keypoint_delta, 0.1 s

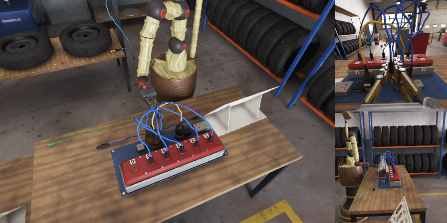R -53 855 740, 38 16 -91, -92 1 -38, 14. Base. Camera 1059, 1 75 66, 100 -1 0

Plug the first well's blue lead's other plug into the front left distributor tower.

R504511462484498493511498504 B500500500
